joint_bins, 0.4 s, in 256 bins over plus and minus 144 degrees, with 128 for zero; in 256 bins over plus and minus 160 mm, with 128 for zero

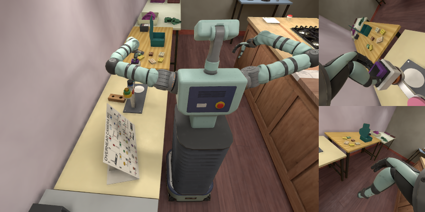R joints 79 111 -64 124 128 -53 47, 413 -293 1168, -5 40 -91, 99 13 0, 71, tips 13 -3 105, 17 81 105, 3 81 105. L joints 51 90 -41 99 94 -71 37, 523 451 1072, 1 20 -98, -99 12 2, 31, tips 13 -18 104, 16 -61 105, 3 -62 105. Torso joints 288. Base. Camera -711 260 1762, 71 0 -70, -1 -100 -1

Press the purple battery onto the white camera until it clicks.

128 128 128 128 128 128 128 227 128 128 128 128 128 128 128 128 128 128 128 128 128 127 128 129 50 127 127 127 128 128 128 128 128 128 128 128 128 128
